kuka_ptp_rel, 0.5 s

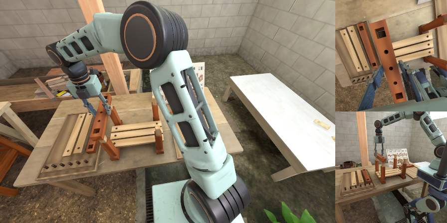R joints -23 36 31 80 -19 69 56, 439 382 1001, 0 0 -100, 0 -100 0, 53. Torso joints 324. Base. Camera -3 124 1457, 65 -10 -75, -15 -99 0

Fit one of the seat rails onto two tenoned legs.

PTP_REL {A1 -0.01, A2 -1.10, A3 0.21, A4 -1.92, A5 0.72, A6 2.82, A7 -0.62}
